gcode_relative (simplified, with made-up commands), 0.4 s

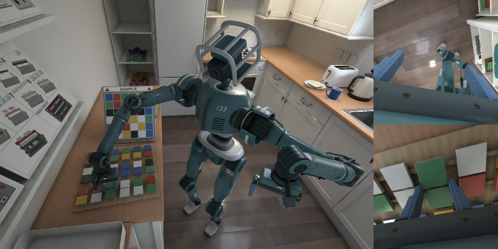R 602 -196 46, -1 0 -100, 85 -53 -1, 46. L 272 401 295, 0 0 -100, 34 -94 0, 110. Base. Camera 722 422 876, -57 -54 -62, -71 70 4

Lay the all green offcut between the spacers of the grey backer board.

T1 G91 G1 X-47.5 Y-31.1 Z56.6 A-0.1 B-0.3 C-4.8 S36.2
